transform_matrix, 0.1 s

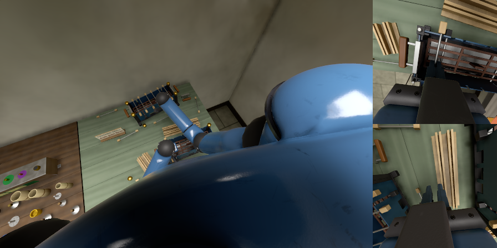R 512 -143 124, -2 -26 -97, -100 7 0, 16. L 291 -8 129, 18 -1 -98, -4 -100 0, 4. Base. Camera 86 -26 890, 39 -18 -90, -42 -91 0
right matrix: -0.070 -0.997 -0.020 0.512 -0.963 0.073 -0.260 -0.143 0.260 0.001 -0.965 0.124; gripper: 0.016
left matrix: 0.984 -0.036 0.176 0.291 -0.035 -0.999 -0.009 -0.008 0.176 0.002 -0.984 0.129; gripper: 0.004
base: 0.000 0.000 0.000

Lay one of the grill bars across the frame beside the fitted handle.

right matrix: -0.071 -0.997 -0.020 0.513 -0.963 0.073 -0.259 -0.143 0.260 0.001 -0.966 0.124
left matrix: 0.984 -0.030 0.176 0.291 -0.029 -1.000 -0.007 -0.009 0.176 0.001 -0.984 0.128; gripper: 0.019
